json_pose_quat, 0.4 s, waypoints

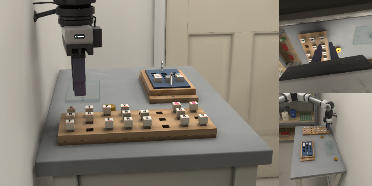R 788 -197 934, 0 0 -100, -25 -97 0, 24. Base. Camera 1052 552 1168, -44 -84 -30, -88 47 0
{"arm": {"position": [0.788, -0.197, 0.934], "rotation": [0.001, 0.992, -0.125, -0.002], "gripper": 0.024}, "base": [0.000, 0.000, 0.000]}

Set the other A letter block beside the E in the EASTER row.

{"arm": {"position": [0.803, -0.189, 0.917], "rotation": [0.002, 0.983, -0.182, 0.002]}}
